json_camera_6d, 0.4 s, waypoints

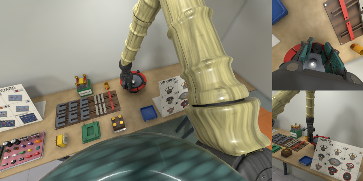R -69 -28 927, 0 61 79, -88 -38 29, 37. Base. Head -19 52. Camera 846, 0 -62 -79
{"arm": {"position": [-0.069, -0.028, 0.927], "rotation": [-0.477, 0.696, -0.536, -0.879, -0.379, 0.289], "gripper": 0.037}, "base": [0.000, 0.000, 0.000], "head": [-0.334, 0.908]}

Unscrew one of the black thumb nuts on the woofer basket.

{"arm": {"position": [-0.069, -0.028, 0.927], "rotation": [-0.954, 0.239, -0.181, -0.300, -0.755, 0.583], "gripper": 0.019}, "base": [0.000, 0.000, 0.000], "head": [-0.334, 0.908]}
